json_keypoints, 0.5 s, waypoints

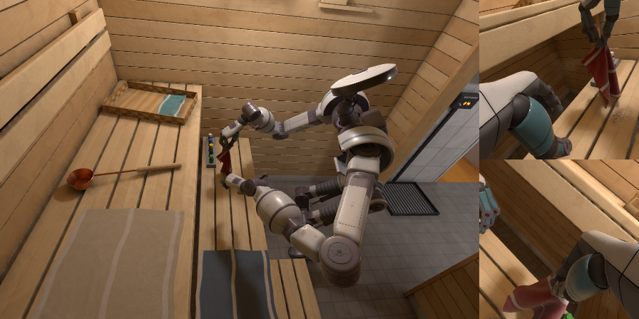R 682 -52 297, 5 2 -100, 87 48 5, 0, tips 21 48 154, 30 60 154, 6 63 156. L 607 191 227, 1 -30 -95, -91 40 -14, 50, tips 21 -23 153, 30 -93 155, 6 -94 154. Base. Camera 592 1005 1230, 1 -72 -69, -99 -11 11
{"right": {"points": [675.9, -54.4, 416.5, 673.5, -57.2, 296.2, 690.9, -47.6, 297.2], "thumb": [20.5, 48.5, 154.3], "index": [30.4, 60.1, 154.1], "middle": [5.7, 63.0, 155.7]}, "left": {"points": [605.8, 227.2, 341.5, 575.4, 204.6, 222.4, 639.0, 176.8, 232.0], "thumb": [21.3, -22.8, 153.4], "index": [30.2, -93.1, 154.8], "middle": [5.8, -93.5, 154.3]}, "base": [0.0, 0.0, 0.000]}

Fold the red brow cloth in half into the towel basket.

{"right": {"points": [666.3, -62.1, 416.5, 663.6, -65.2, 296.2, 678.3, -51.6, 297.2], "thumb": [21.9, 61.5, 150.4], "index": [29.6, 54.3, 152.3], "middle": [6.4, 57.5, 153.0]}, "left": {"points": [634.6, 193.6, 359.3, 595.2, 155.6, 247.0, 660.3, 130.5, 254.5], "thumb": [21.0, -22.4, 153.5], "index": [30.2, -93.4, 155.1], "middle": [5.8, -93.2, 154.8]}, "base": [0.1, 0.0, 0.000]}
